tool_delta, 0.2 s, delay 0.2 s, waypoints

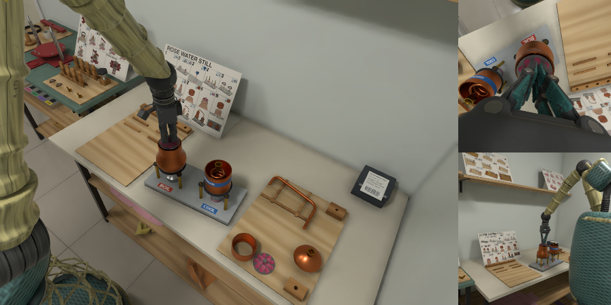R -167 676 709, 0 100 0, -34 0 94, 4. Base. Camera 913, 4 72 69, 100 -5 0

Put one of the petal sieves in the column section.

R500501506500500500496 B500500501
